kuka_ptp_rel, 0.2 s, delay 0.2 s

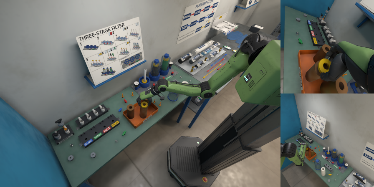R joints 15 -2 84 -62 -3, 576 -136 155, 0 0 -100, 100 5 0, 44, tips 15 17 124, 24 77 125, 6 76 125, -10 41 57. Torso joints 936. Base. Camera 591 480 1010, 2 -64 -77, -100 -7 3

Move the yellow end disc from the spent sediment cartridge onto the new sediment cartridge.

PTP_REL {A1 -3.84, A2 3.72, A3 7.53, A4 -4.14, A5 6.13}
GRIP(29.7)
